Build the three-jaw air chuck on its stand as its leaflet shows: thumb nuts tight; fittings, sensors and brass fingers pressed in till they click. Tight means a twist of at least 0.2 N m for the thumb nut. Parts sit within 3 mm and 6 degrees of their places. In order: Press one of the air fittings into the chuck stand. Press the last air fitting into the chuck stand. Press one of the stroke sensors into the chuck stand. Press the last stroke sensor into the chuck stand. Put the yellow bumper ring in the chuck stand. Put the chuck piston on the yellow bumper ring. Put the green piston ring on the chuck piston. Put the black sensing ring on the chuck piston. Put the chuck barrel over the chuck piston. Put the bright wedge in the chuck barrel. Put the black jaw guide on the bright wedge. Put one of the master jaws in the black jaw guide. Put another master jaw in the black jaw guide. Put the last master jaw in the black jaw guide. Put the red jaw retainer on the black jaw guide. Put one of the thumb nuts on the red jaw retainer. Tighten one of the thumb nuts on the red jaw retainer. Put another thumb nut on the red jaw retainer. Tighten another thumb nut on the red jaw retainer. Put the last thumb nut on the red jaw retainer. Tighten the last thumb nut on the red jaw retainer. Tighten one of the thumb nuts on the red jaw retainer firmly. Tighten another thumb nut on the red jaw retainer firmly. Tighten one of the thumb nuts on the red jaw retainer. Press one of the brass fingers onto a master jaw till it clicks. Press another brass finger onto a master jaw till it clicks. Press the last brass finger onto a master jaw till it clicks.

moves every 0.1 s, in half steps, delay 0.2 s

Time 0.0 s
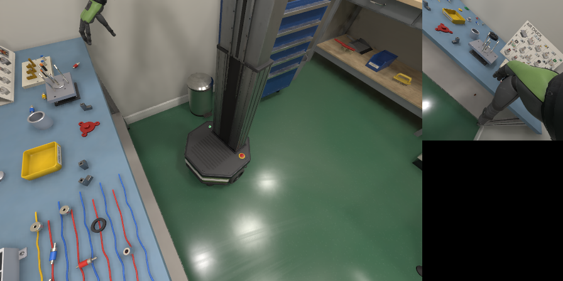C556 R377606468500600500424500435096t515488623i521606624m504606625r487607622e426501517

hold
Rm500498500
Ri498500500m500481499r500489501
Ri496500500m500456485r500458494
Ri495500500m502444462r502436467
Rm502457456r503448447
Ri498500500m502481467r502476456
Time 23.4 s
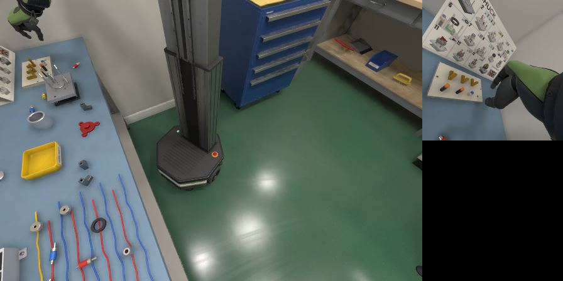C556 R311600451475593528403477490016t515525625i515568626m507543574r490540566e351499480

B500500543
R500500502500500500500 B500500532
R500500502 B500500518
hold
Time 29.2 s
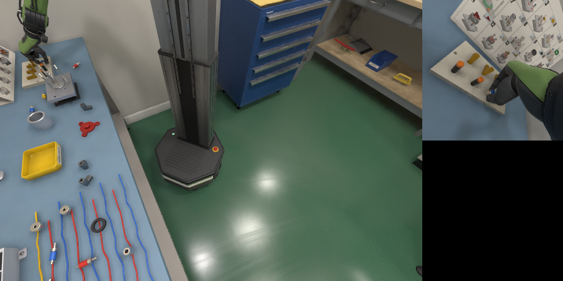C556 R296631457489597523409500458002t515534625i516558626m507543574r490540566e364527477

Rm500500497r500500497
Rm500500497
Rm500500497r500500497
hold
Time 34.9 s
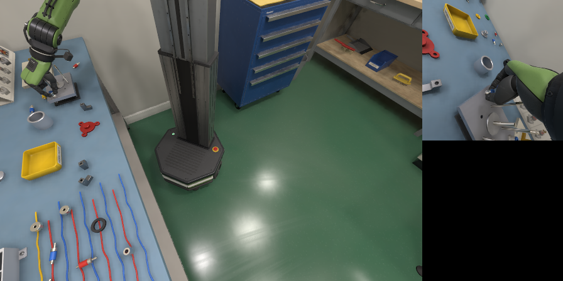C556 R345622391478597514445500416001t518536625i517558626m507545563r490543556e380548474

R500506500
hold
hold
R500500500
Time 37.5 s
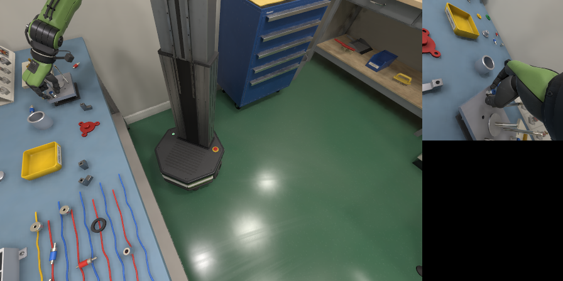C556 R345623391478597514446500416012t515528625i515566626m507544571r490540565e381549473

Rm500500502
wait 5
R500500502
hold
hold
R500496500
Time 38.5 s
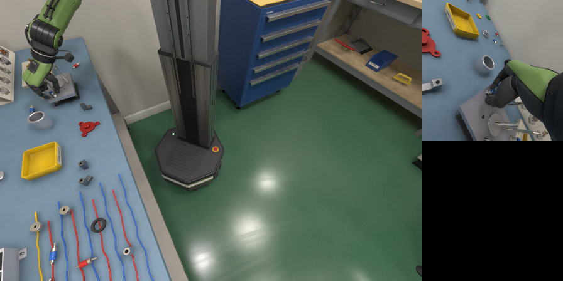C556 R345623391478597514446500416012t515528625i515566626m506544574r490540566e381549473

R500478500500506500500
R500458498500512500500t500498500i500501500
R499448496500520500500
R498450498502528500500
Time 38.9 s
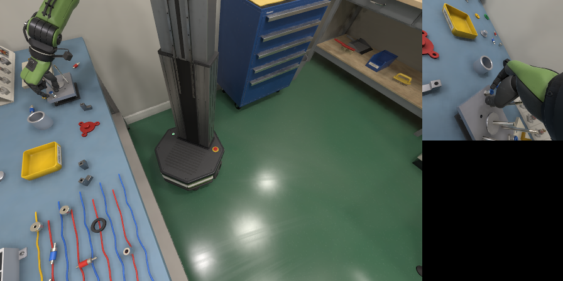C556 R345618391479597514442500418012t515528625i515566626m506544574r490540566e378547474

R498452498502532500500
R498454498500534500500
R498460498500534500500
R498464500502534500500
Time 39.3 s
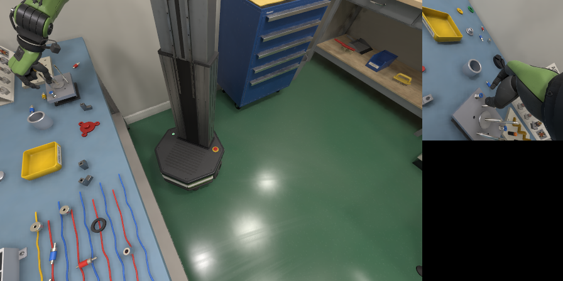C556 R344609391482597519428500431014t515526625i515567626m506544574r490540566e375545472

R498464500502534500500
R498466500500532500500
R498470500500530500500
R500472500500528500500
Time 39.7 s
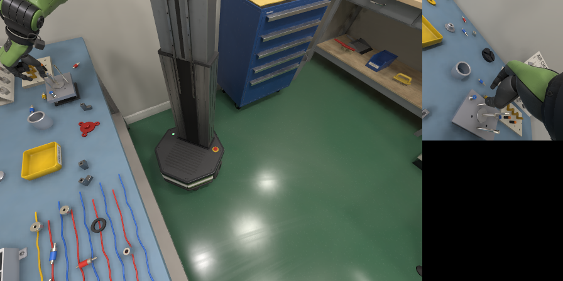C556 R344601391488597523412500453014t515526625i515567626m506544574r490540566e374550466

R500476500500524500500
R500482500502518500500
R500490500502510500500
hold
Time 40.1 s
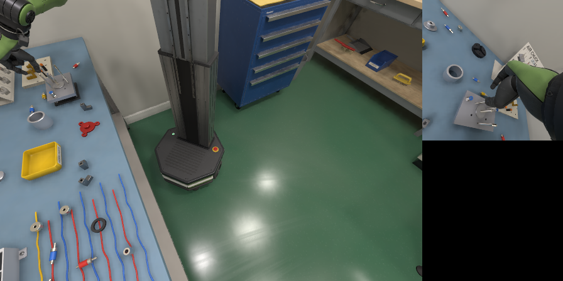C556 R344596391492597524405500469014t515526625i515567626m506544574r490540566e374552463

R500498500500500500500
hold
B500500499
B500500491
B500500476
R502500502 B500500459
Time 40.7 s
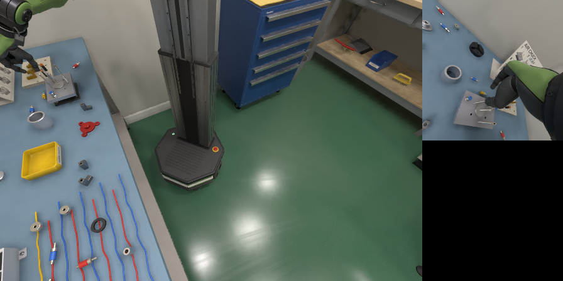C556 R345595391492597525404500471014t515526625i515567626m506544574r490540566e375553461

R501500504 B500500445
B500500435
R500500502 B500500431
R500500502500502500500 B500500431
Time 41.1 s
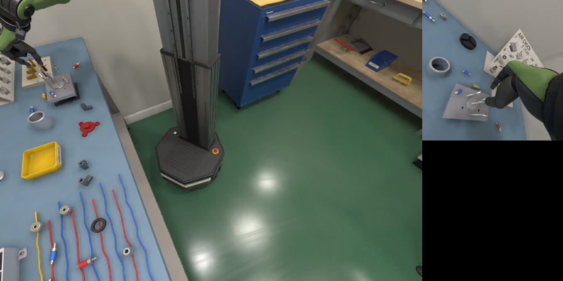C556 R342595404495596526402500481014t515526625i515567626m506544574r490540566e379553471

B500500436
B500500445
R500500498 B500500458
B500500474
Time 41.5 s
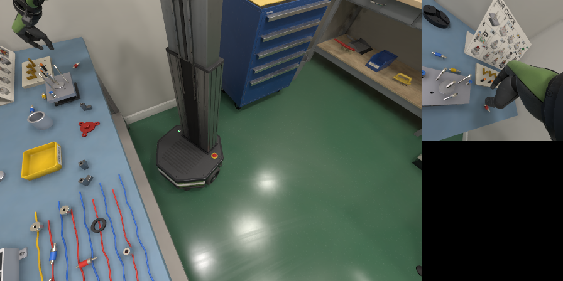C556 R340595433501597526400500504014t515526625i515567626m506544574r490540566e392553491

R499498496500498500500
R499498496
hold
hold
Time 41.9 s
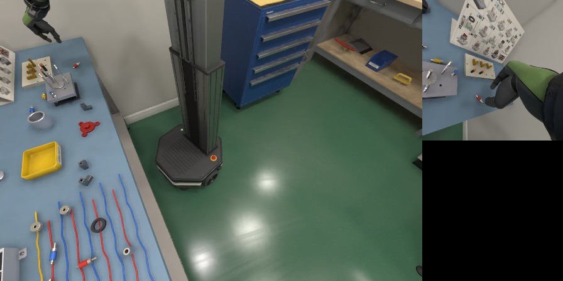C556 R341595441503597526401500511014t515526625i515567626m506544574r490540566e396553494

hold
R490506500496506501500
R478514501493512503500
R467520501489520506500
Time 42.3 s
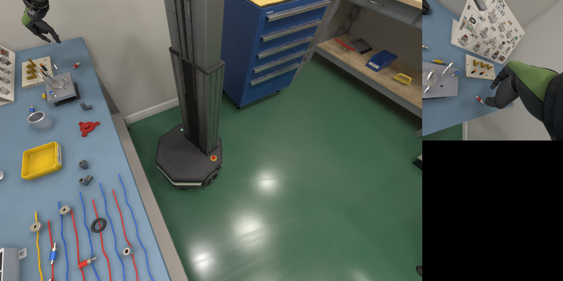C556 R341595441503597526400500510014t515526625i515567626m506544574r490540566e395553494

R461524502487524508500
R457526504485526508500
R456528507485526508500
R454528507484528510500
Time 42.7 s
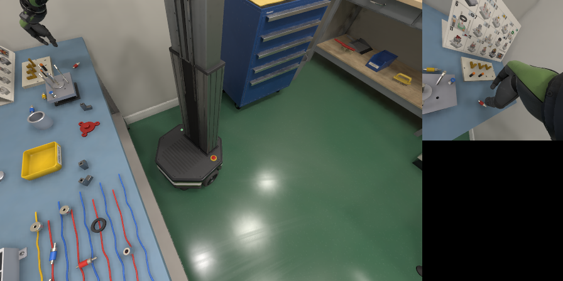C556 R335599441502598519403497523014t515526625i515567626m506544574r490540566e394554492

R456528509484528510500
R456526511484528510500
R457526514484528510500
R457526514484528510500
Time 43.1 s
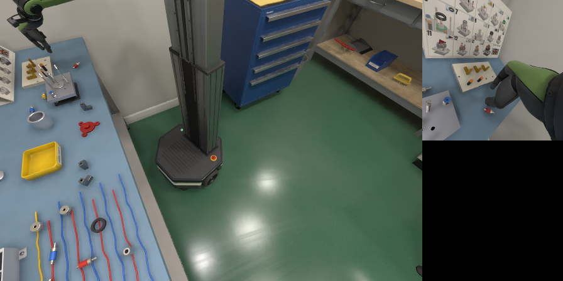C556 R325606441498600507410495542014t515526625i515567626m506544574r490540566e392556488

R459524514484528510500
R461524514484528510500
R463522517484526510500
R467520517486524510500
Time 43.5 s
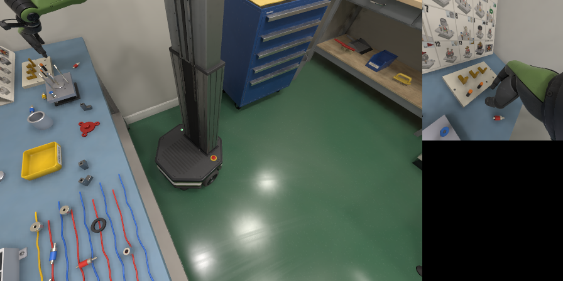C556 R315612444491599495422496563014t515526625i515567626m506544574r490540566e390557484

R471518516489522508500
R477516515491518507500
R482512511491516507500
R486510510493512505500
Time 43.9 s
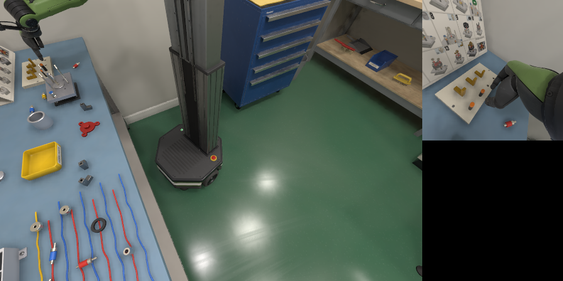C556 R308616447484598489433498575014t515526625i515567626m506544574r490540566e388558482

R489508508495510503500
hold
hold
R500498500
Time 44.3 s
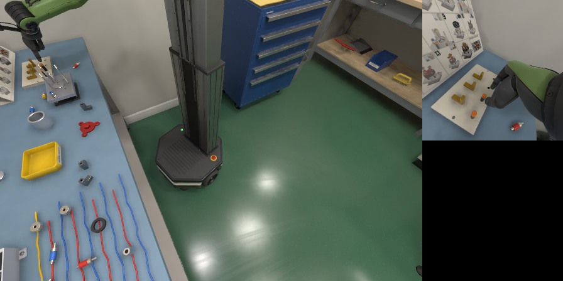C556 R305619449479597485441500581014t515526625i515567626m506544574r490540566e387558481

hold
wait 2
R498506498500494500500
R497514495500486500500
R493522493500480500500
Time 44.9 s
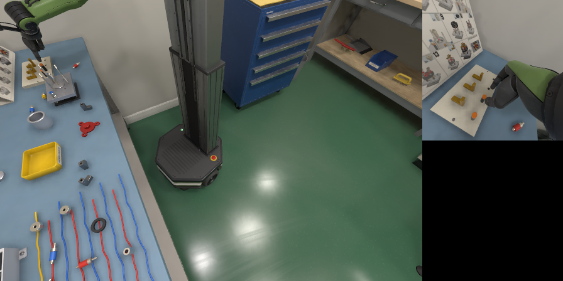C556 R304619449479597485441500581014t515526625i515567626m506544574r490540566e387558481

R491526493500478502500
R493528493500478502500
R497528495500480500500
R500524500500484500500
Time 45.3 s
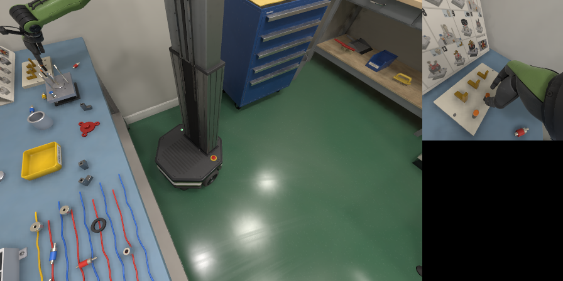C556 R303623447481597482432500573014t515526625i515567626m506544574r490540566e388558481

R500520500500488500500
R500512500
hold
hold
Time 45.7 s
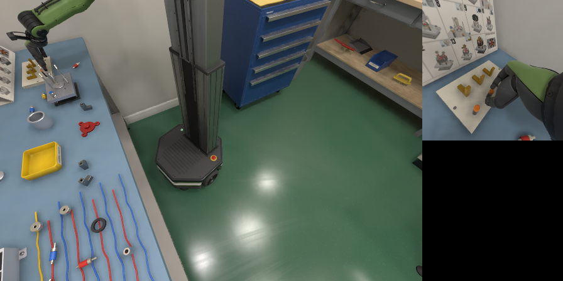C556 R303628447484597480423500564014t515526625i515567626m506544574r490540566e389559480

hold
Rt500506500i501492500
hold
Rt499506499i500492499
Rt499506499i500492499
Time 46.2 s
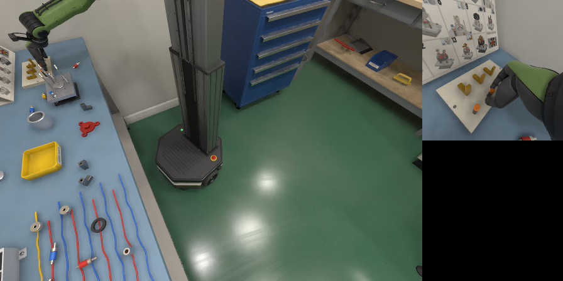C556 R303629447484597480423500564008t515530625i516561626m506544574r490540566e389559480

Rt500505500i501493500
Rt500499500i500498500
Rt501505498i501493497m500500499r500500499
Rt501512495i502486493m500500497r500500497
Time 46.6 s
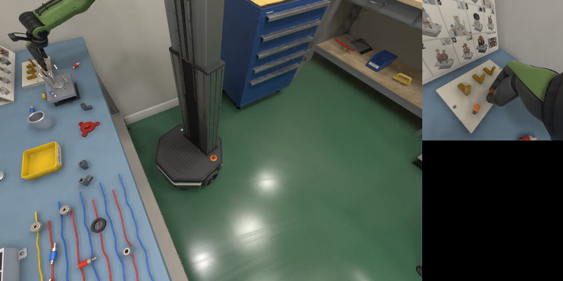C556 R303629447484597480423500564002t515533625i516557627m506544574r490540566e389559480

Rt502518494i503485492
Rm500500497r500500497
Rt503517495i503484494m500500497r500500497
Rm500500497
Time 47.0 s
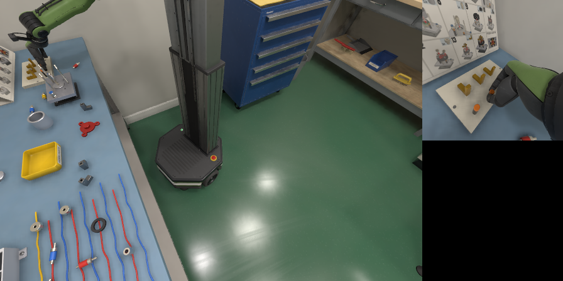C556 R303629447484597480423500564001t514534624i516555625m506544571r490540563e389559480

Rm500500497r500500497
hold
Ri502482493m500500497r500501497
R500496500
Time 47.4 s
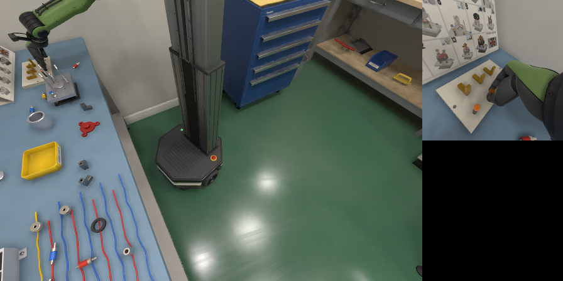C556 R303629447484597480423500564000t515535624i517556626m506544568r490540560e389559480

R500492500e502492502
R500488500m500500497r500501498e502488502
hold
hold
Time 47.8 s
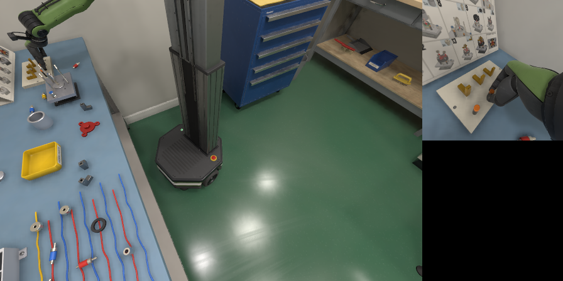C556 R303628447484597480423500564000t515535624i516556626m506544566r490541558e389559480

Rm500501499r500501499
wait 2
R502486500500506500500
R503468496500514500500
R511450483500516500500
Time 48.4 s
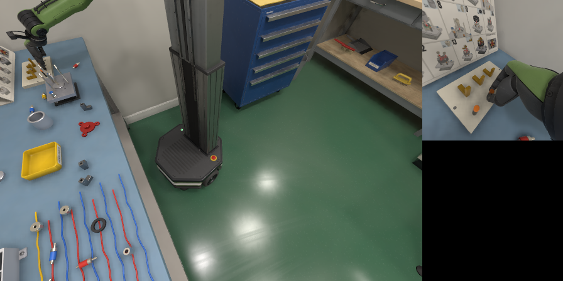C556 R303627447484597480423500564001t515535624i516556626m506545563r490543556e389558480

R523440467500510500500
R538436453502498498500
R551434443502486498500
R562436439502476498500
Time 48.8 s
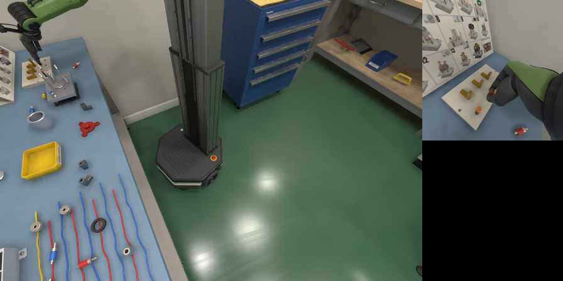C556 R305618444482597482429500570001t515535624i516556626m506545563r490543556e389557481

R568444442502470498500
R571458446500468498500
R572476450501466496500
R566500455499464496500
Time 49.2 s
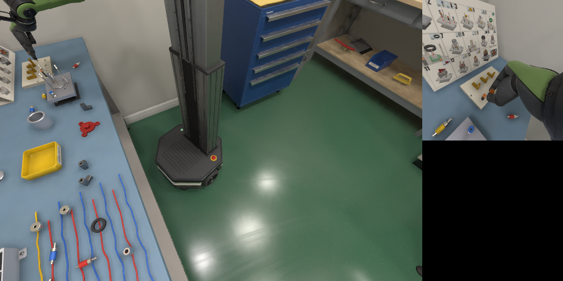C556 R319603431486597481418499557001t515535624i516556626m506545563r490543556e393556486

R554524462499464496500
R545540470497466495500
R540546476496468497500
R535544481496474499500
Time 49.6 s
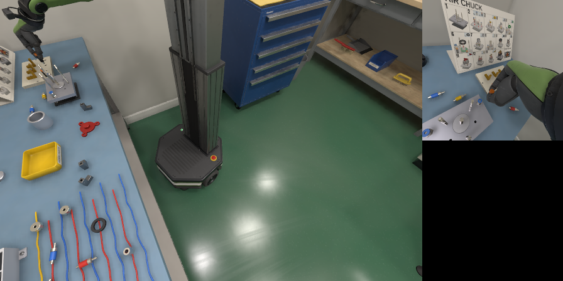C556 R331603423492597478407501537001t515535624i516556626m506545563r490543556e399558487

R530538486496478499500
R526530490498482500500
R520522491498488500500
R511514496498494500500
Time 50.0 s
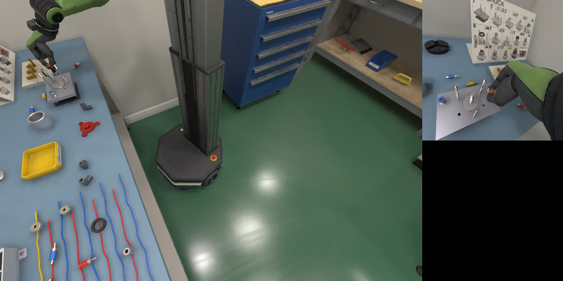C556 R339612419498597475402503517001t515535624i516556626m506545563r490543556e407560488

hold
hold
hold
hold
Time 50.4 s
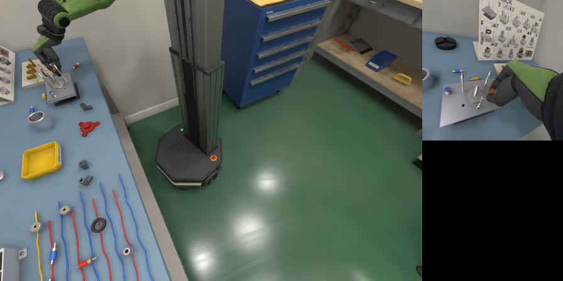C556 R341615418500597474401503512001t515535624i516556626m506545563r490543556e409561488

R502502500500494502500
R502506500497486506500
R500508502497482508500
R500508502
R500506500500496502500
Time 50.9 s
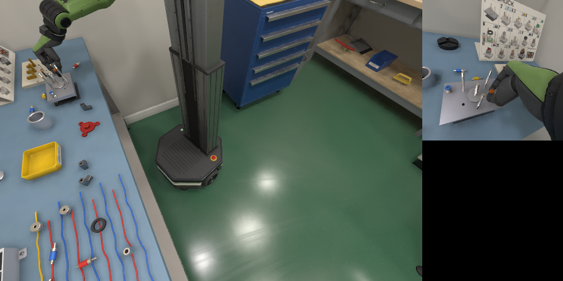C556 R341616418499596473400501507001t515535624i516556626m506545563r490543556e410560490

R500504498
R500504500
hold
R500502500
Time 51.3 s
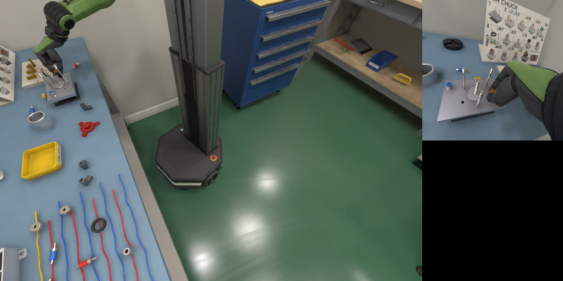C556 R341617418498596473400499502001t515535624i516556626m506545563r490543556e410559491

R500502500500498500500
R500504498
R500504500
R500506500
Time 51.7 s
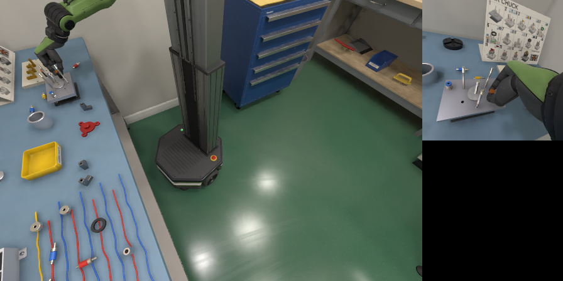C556 R341618418498596473400499501001t515535624i516556626m506545563r490543556e410559491

R500508502
R500510502
R500512502
R498500500500500500500
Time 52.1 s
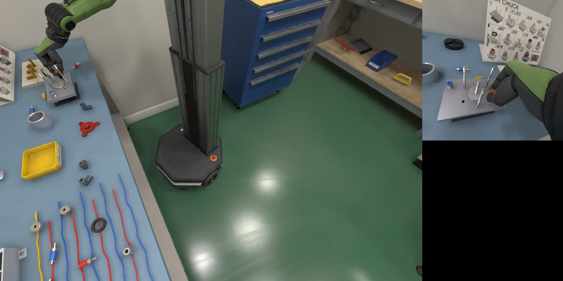C556 R341618418498596472400498501001t515535624i516556626m506545563r490543556e411559490

R498500502
hold
hold
R502502500
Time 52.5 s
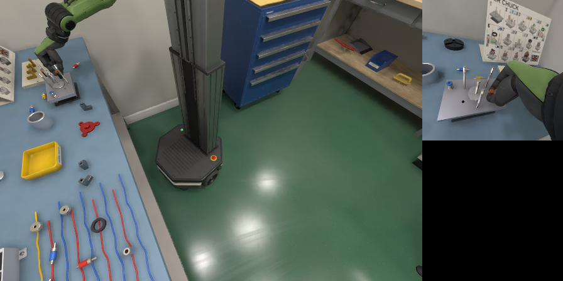C556 R341618418498596472400498501001t515535624i516556626m506545563r490543556e411559491

hold
hold
R500502502
R500502502502500500500
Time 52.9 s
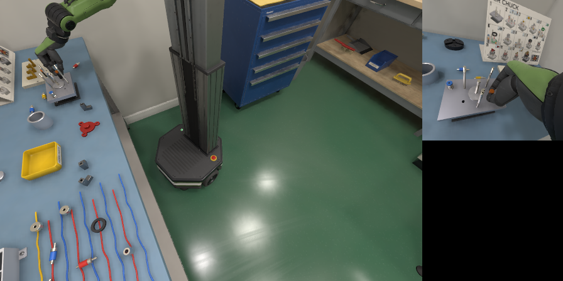C556 R341618418498596472400498501001t515535624i516556626m506545563r490543556e411559491

hold
hold
hold
R500498500
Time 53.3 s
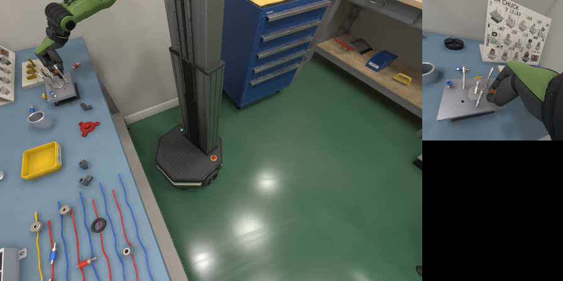C556 R341618418498596473400498500001t515535624i516556626m506545563r490543556e411559491

R500496500
R500496500t503515495
hold
hold
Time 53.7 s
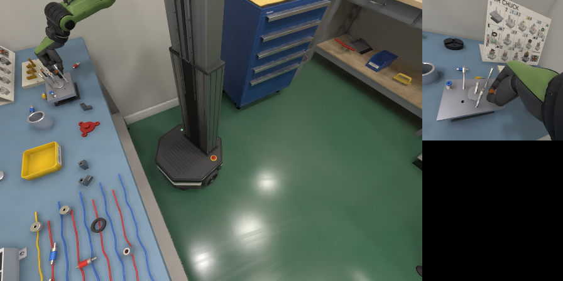C556 R341618418498596473400498501001t515535624i516556626m506545563r490543556e410559491

hold
R500500500500504498500
R500500500503508496500
R498500500503508496500
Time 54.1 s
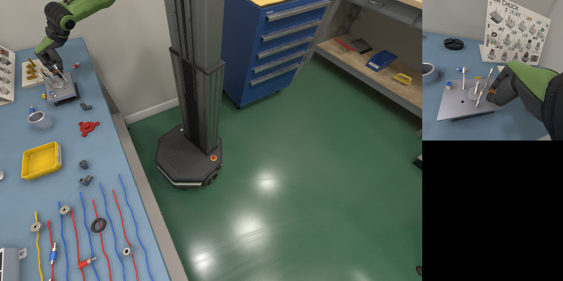C556 R341617418498596473400498501001t515535624i516556626m506545563r490543556e410559491

R498502500
R500504500
hold
R500502500500498500500
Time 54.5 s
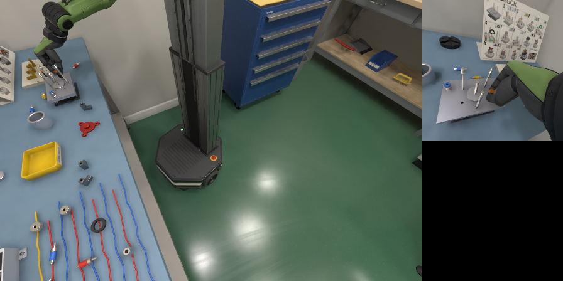C556 R341618418499597474400501505001t515535624i516556626m506545563r490543556e410560489

R500504500
R502506500
R502506500
R500506500
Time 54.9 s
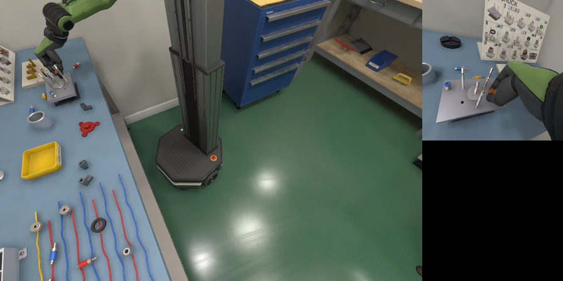C556 R341618418499597474400501504001t516535624i516556626m506545563r490543556e410560489

R500506500
R500506500500498500500
R500504500
R500504500
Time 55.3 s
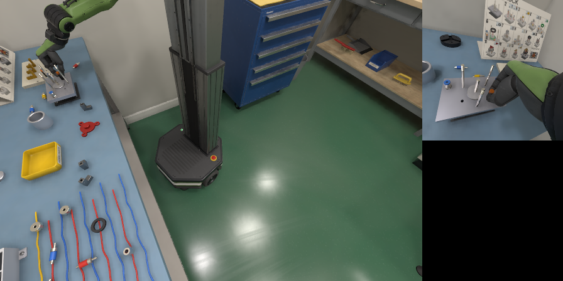C556 R341620419500597474400501504001t516535624i516556626m506545563r490543556e411561489

R500506500
R500508500
R500508500500498500500
hold
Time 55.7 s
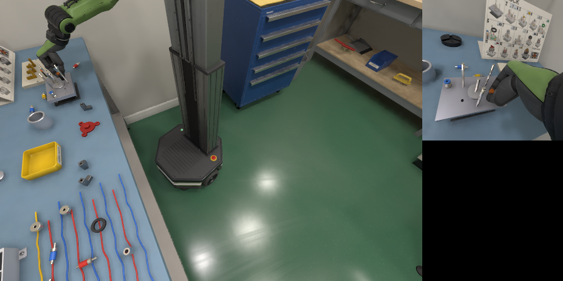C556 R341621418500597474400501503001t516535624i516556626m506545563r490543556e411561488

R500500500
hold
hold
R500500500500502500500
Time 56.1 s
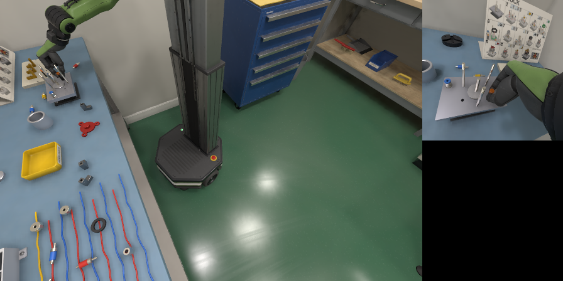C556 R341620418500597474400500502001t516535624i516556626m506545563r490543556e411561489

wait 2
Rt501508498i502491497
Rt501500500i500500501
Rt500498500i500502500
Rt500497500i499502499
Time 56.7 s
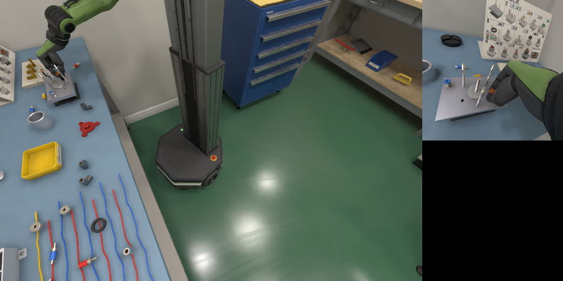C556 R341620418500597474400501503001t516535624i516556626m506545563r490543556e411561489

Rt500496500i499503499
Rt500494500i499509498m500500502r500499502
Rt500496500m500498506r500499505
Rt500499500i500505499m500499504r500499506
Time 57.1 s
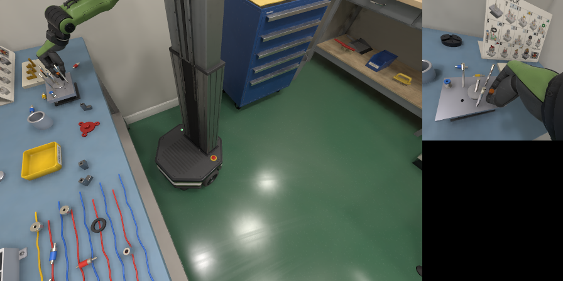C556 R341621418500597474400501503005t516532624i516558626m506545563r490543556e411561488

Ri500501500m500499507r500499505
R500500500m500500505r500499505
Rm500500505r500499504
hold
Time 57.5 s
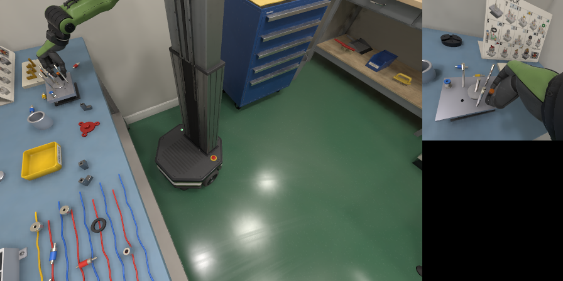C556 R341620418500597474400501503011t516529624i515566625m506544570r490541562e411561488

Rm500500502r500500502
hold
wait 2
R500478500502504500500
R498456500502508500500
